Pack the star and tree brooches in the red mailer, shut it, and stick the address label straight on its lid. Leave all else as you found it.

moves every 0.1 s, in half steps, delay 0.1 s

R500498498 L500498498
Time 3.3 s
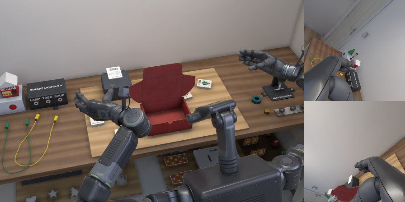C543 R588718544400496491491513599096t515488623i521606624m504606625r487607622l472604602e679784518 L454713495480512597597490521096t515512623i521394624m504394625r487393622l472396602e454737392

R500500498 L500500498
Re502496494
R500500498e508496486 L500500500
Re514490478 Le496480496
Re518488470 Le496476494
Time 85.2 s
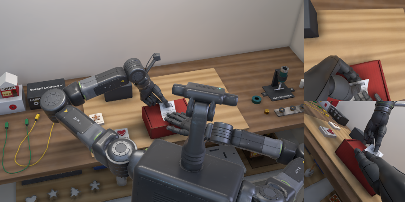C543 R530785507479595525438468571030t555604574i527644596m504655600r482646597l460623585e632764461 L515766536569564467525436428000t515463624i524449626m506448625r490457556l478458551e417737503

Rr500498502 L502494494t500503500i500496500m500497500
Rm501495506r500499501 Lt500508500i499491499m500490500r500502503l500501501
L502494496t500505500i501487499r500503504l501502505
Rr500498502 L500494500t500502500i500488499r500501505l500501504
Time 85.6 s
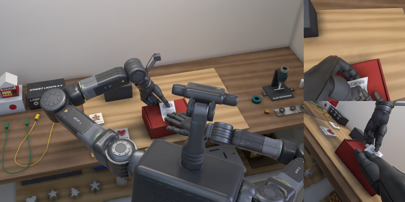C543 R530785507479595525438467571030t555604574i527644597m505654600r482646597l460623585e632764461 L515766535569565467525436428014t515469624i524440625m506440625r490459558l478460553e417737503

Rm500495506 L498492504i499491499r500501503l500501503
Rm500494507r500497502 L498494508r500500502l500500502
Rr500497502 L498494508i500497500r500500502
L498494510i501503501r500500502l501500502
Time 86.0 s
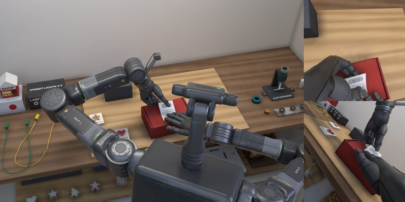C543 R530785507479595525438468571030t555604574i527644597m504654601r482644597l460623585e632764461 L515766536569564467525436428019t515468624i523432624m506438626r490459562l478460556e417737503

Rr500499502 L496492512i501505501r500500502
Rm501494507r500500501 L492492518i500506501m500500499r500500502l500500502
Ri501500500m501493507 L488488528r500500502l500500502
Rr500498503 L486488530r500500502
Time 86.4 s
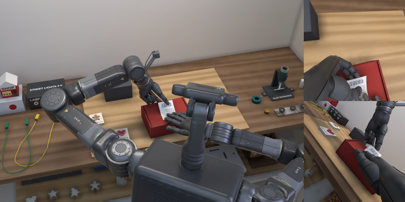C543 R530785507479595525438467571030t555604574i527644597m504654601r482645597l460623585e632764461 L513765539569564467525436428016t515468624i524437626m506438625r490459564l478460559e417737503

L488490528
Ri499500500m501493507 L492492518
Ri499500500m501493508r501498502
Rr501499501 L500496500
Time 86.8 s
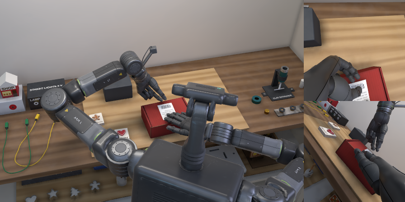C543 R530785507479594525438467571030t555604574i527644597m504654601r482645598l460623585e632764461 L511764544569564467525436428016t515468624i523438626m506438625r490459566l478460559e418737504

hold
hold
R500504498 L486482498t500506500i500494500m500495500
R500506502 L468468496502500500500t500511500i500489500m500489500
R498506512498498498500 L448454490508500502500t500516500i500484500m500484500
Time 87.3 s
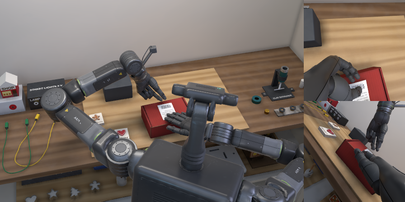C543 R530785507479594525438467571030t555604574i526644597m505654602r483645598l460623585e632764461 L510762544569564467525436428021t515471624i523435626m506435625r490459566l478460559e416737502

R494506524498496500500 L436452480516502506500t500518500i500483500m500482500
R492508536498494500500r499499501 L432456472526504510500t500519500i500482500m500482500
R490508540498494500500m499494506 L434466466532504514500t500517500i500484500m500484500
R490510542498494500500m498494506 L438474460536504514500
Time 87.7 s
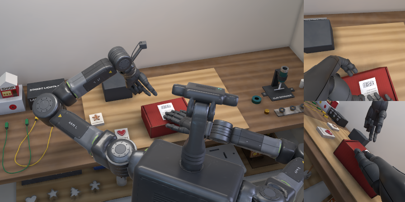C543 R529785512476594526436465569030t555604574i526644597m506653603r483644598l460623585e631764462 L497754540566571475527446420064t515493625i524413626m506413625r490459566l478460559e409737493

R490510544498494500500r499499500 L438476458538504516500
R492510544498494500500m497494506 L438476458538504514500
R498508538498494498500 L438474460538504514500
R508508524 L438476460536504514500e468530424
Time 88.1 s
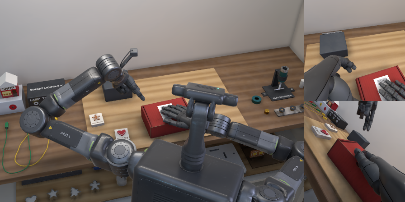C543 R526786520473593527434462565030t555604574i526644597m506653602r482644597l460623585e628763464 L485750533558581493529471409080t515501624i524406626m506406625r490459566l478460559e401741479

R518506508496500498500m496494506r500501500 L440478460536506516500e474538424
R524506486 L450480464530504514500
R524506466r500499501 L462484472524504510500
R522504452r501498502 L478490484514502506500
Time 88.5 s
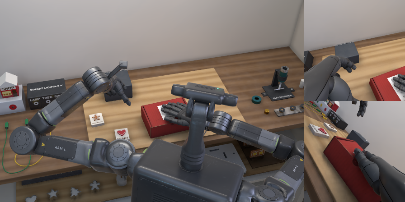C543 R529786520473592527433462564030t555604574i526644596m503654601r482646596l460623585e631763462 L473746527550586510529495404080t515501624i524406626m506406625r490459566l478460559e397747465

R518504446i501500500m499493508
R516504446m501493508r501498502
R516500450i500499501r500498502 L502498498500500500500
R516490460i500499501m502493507r500498502
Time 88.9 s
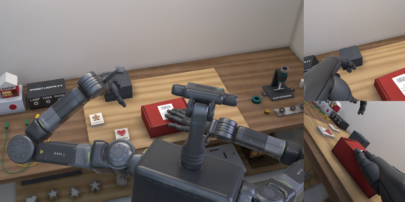C543 R532786511473593527433462564030t555604574i527644596m501654602r483645597l460623585e636765457 L471746526548587514528500404080t515501624i524406626m506406625r490459566l478460559e397748463

R518476474m503494507r500499502
R532454486m503495506r500501500
R552438494498500498500m503497503r500501499
R574430498496502496500m501503496r500501499
